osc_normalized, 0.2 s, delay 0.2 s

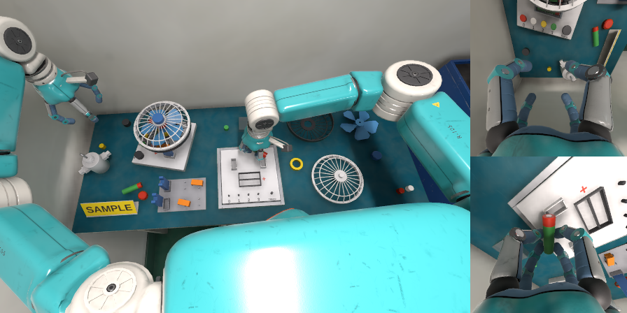R 379 25 72, 1 -1 -100, -12 99 -1, 21, tips 0 -17 122, 18 0 122, 0 17 122, -17 0 122. L 481 472 223, 1 0 -100, -74 -67 0, 70, tips 0 41 123, 41 0 123, 0 -41 123, -41 0 123. Base. Camera 110 109 694, 38 -3 -93, -12 -99 -2

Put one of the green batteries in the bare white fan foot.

[-0.167, 0.081, -0.008, -0.008, 0.010, 0.325, 0.90, 0.000, 0.000, 0.000, 0.000, 0.000, 0.000, 0.000, 0.000, 0.000, 0.000, 0.000, 0.000, 0.000, 0.000, 0.000, 0.000, 0.000, 0.000, -0.11, 0.000, 0.000, 0.000, 0.000, 0.000, 0.000, 0.000, 0.000, 0.000, 0.000, 0.000, 0.000, 0.000, 0.000, 0.000]
